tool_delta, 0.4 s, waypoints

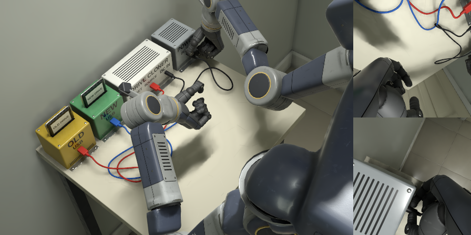R -39 1076 1077, -63 71 -30, 49 67 56, 2, tips 15 35 106, 18 58 109, 7 45 62, -10 43 56, -22 42 51. L -2 955 829, 69 6 72, 1 -100 8, 10, tips 18 -29 106, 18 -65 108, 6 -43 74, -10 -40 66, -21 -39 59. Base. Camera 1112, -6 78 62, 100 7 0

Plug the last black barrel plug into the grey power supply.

R477488444500500500518t501487501i498514499m500499506r500498506l500498504 L483511490500499500499t500500500i500500500m500500500r500500500l500500499 B500500500
